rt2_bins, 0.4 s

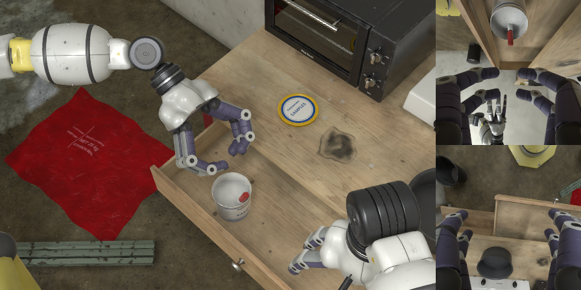R 675 0 180, 0 0 -100, -44 90 0, 202, tips 29 -117 235, 29 116 235, -29 116 235, -29 -116 235. L 618 423 103, 23 -76 -61, 96 29 0, 40, tips 29 33 211, 29 -33 211, -29 -32 211, -29 32 211. Camera 348 -237 1263, 19 52 -83, 89 -45 -8

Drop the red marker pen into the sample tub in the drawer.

1 128 128 128 128 128 128 0 128 128 128 128 128 128 128 128 128 128 128 128 128 128 128 128 128 128 204 128 128 128 128 128 128 128 128 128 128 128 128
